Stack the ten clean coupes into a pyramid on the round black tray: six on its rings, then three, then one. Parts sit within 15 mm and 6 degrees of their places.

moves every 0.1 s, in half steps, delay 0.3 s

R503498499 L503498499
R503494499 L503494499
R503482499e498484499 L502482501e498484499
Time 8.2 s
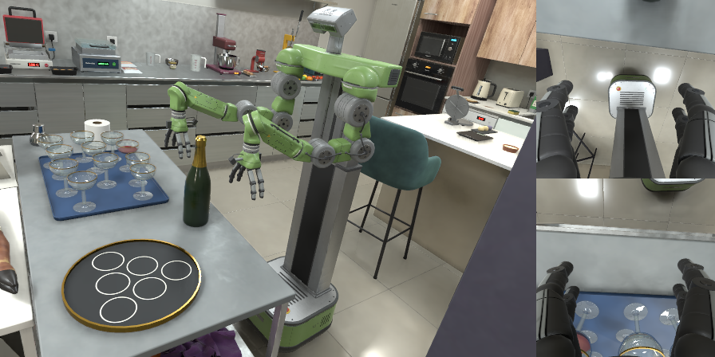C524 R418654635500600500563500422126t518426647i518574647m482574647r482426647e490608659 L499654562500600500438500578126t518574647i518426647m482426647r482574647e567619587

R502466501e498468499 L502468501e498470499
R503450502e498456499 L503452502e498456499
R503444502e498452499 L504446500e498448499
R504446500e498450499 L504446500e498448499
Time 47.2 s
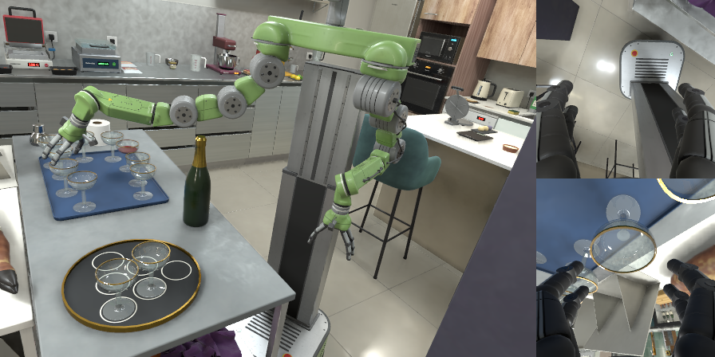C524 R330644562450586508484500401104t519440647i518560647m482560647r482440647e437591571 L582684525500600500413500549126t518574647i518426647m482426647r482574647e631603581

R504524501t500512500i500488500m500489500r500512500
R504510501t500509499i500488500m500489500r500512500
Rt500496500i500495500m500490500r500505500
Rt500491500i500501500m500496500r500499500
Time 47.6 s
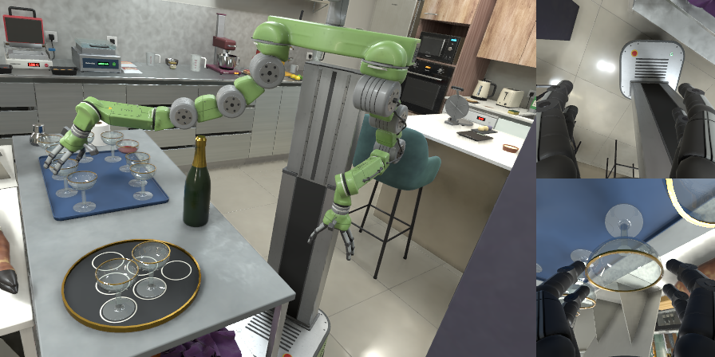C524 R330653563451587508483500401097t519444647i518557647m482558647r482443647e437593571 L582684525500600500413500549126t518574647i518426647m482426647r482574647e631603581

Rt500499500i500492500m500494500r500508500
Rt500509500i500484499m500486499r500518499
Rt500516500i500476498m500479498r500525498
R502486501
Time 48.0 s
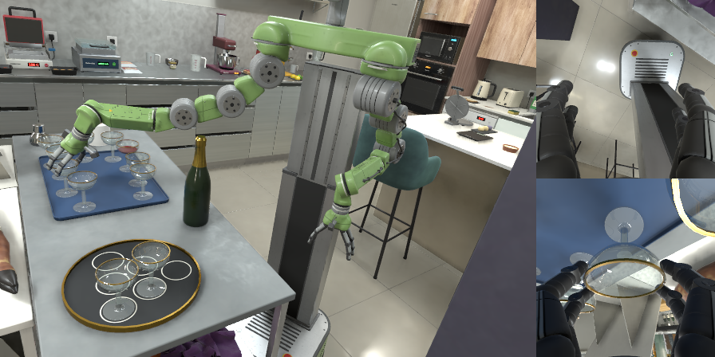C524 R330655563451587508483500401091t519443647i518550646m482548647r482449647e437593571 L582684525500600500413500549126t518574647i518426647m482426647r482574647e631603581

R503470499r500525498
R503442499
R508422496
R510398491500502500500
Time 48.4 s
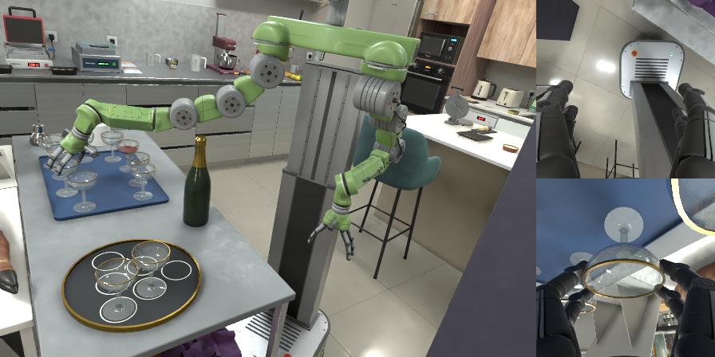C524 R330654563451587508484500401081t519449647i518547646m482546646r482450646e437593571 L582684525500600500413500549126t518574647i518426647m482426647r482574647e631603581

R516388485e500466489 Le501502498
R522382474500504500500
R534388461500506500500
R543400448501508498500
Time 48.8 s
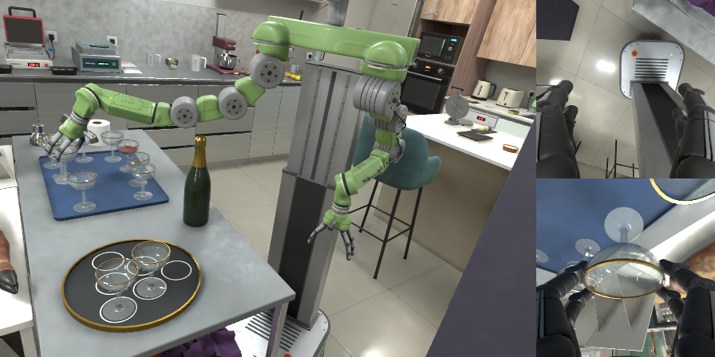C524 R331638561451586508483500401081t519449647i518547646m482546646r482450646e438592571 L582684525500600500413500549126t518574647i518426647m482426647r482574647e631603581

R551408438501510498500
R557420427500510500500
R564434419500512500500
R568448414501512498500
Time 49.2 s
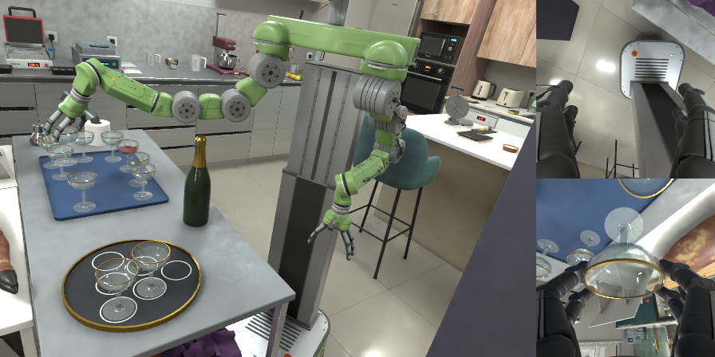C524 R338616553451587511479500402081t519449647i518547646m482546646r482450646e439586566 L582684525500600500413500549126t518574647i518426647m482426647r482574647e631603581

R571458411501514498500
R575470408500514500500
R575478406500514500500
R576482404501514498500e532478448 Le500502500
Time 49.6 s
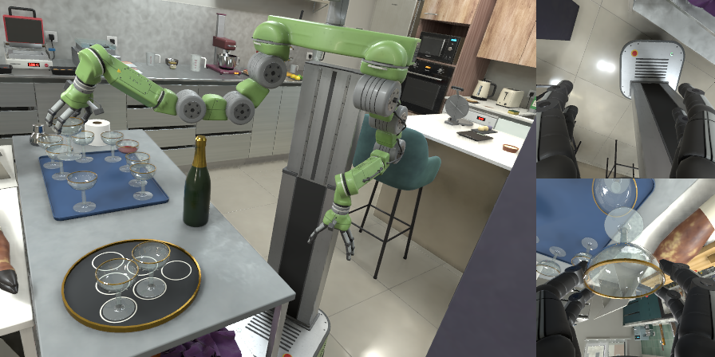C524 R350604537452586515471500404081t519449647i518547646m482546646r482450646e444582558 L582684525500600500413500549126t518574647i518426647m482426647r482574647e631603581

R576486404501514498500
R577490407500514500500
R577492407500514500500
R577494407500514500500
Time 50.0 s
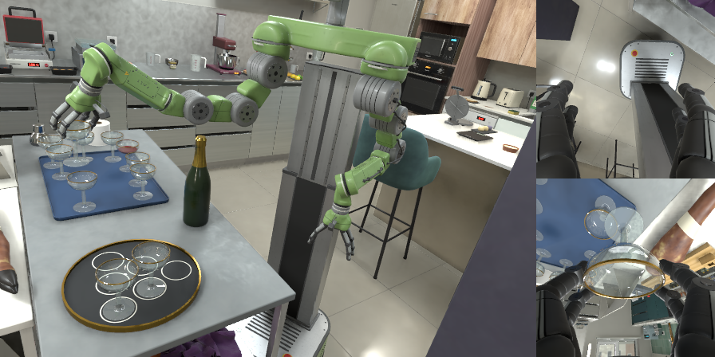C524 R365600518454586520462500408081t519449647i518547646m482546646r482450646e450579547 L582684524500600500413500549126t518574647i518426647m482426647r482574647e631604581

R572498409498514499500
R567504418498512499500
R555510433500510500500
R537516458500506500500
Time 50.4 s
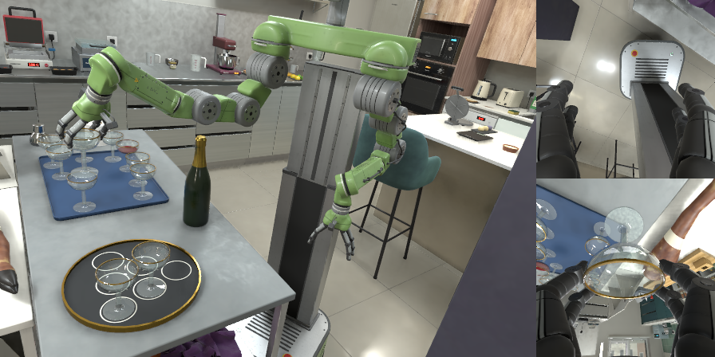C524 R380599498456586524452500412081t519449647i518547646m482546646r482450646e457575536 L582684524500600500413500549126t518574647i518426647m482426647r482574647e631604581

R518518481
R505512498
hold
hold
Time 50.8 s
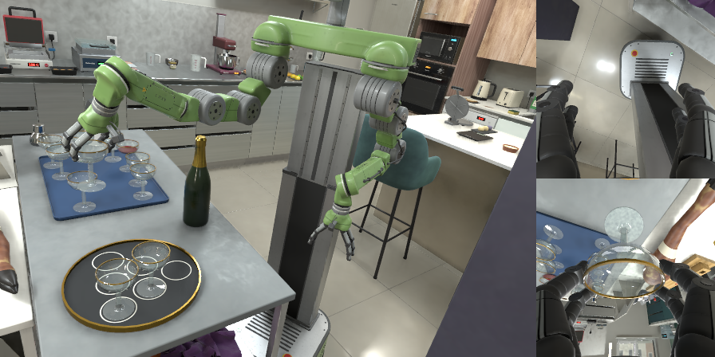C524 R389602486457586527447500415081t519449647i518547646m482546646r482450646e461573527 L582684524500600500413500549126t518574647i518426647m482426647r482574647e631604581

hold
B501501500
B504507500
B509519500
